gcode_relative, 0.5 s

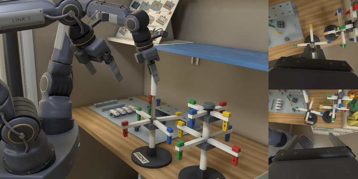R 308 -134 405, 38 41 -83, 73 -68 0, 110. L 473 88 342, 32 10 -94, 30 -96 0, 24. Base. Camera 405 -973 597, -1 96 -28, 100 1 2

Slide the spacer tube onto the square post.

T2 G91 G1 X-0.2 Y0.4 Z-11.0 A0.0 B0.0 C0.0 S20.8
